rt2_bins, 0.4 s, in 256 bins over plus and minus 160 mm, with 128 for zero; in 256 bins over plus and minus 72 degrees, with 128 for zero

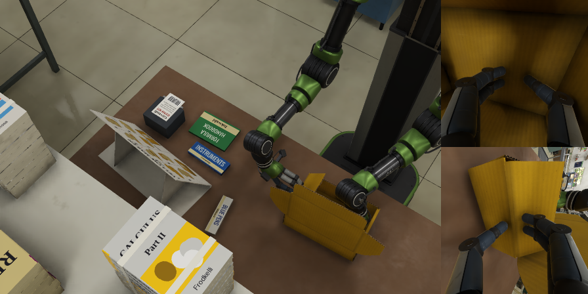R 545 -90 95, -8 85 -52, -6 51 86, 24, tips 0 -20 146, 12 20 147, -12 21 147. L 529 102 25, 3 -24 -97, -11 96 -24, 29, tips 0 24 145, 12 -22 146, -12 -23 146. Base. Camera 1323 249 1730, -40 -34 -85, -61 79 -3

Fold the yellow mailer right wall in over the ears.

0 128 131 122 113 127 128 234 128 128 128 128 128 128 128 127 128 128 128 128 128 128 128 148 128 128 128 128 128 128 128 128 128 128 128 128
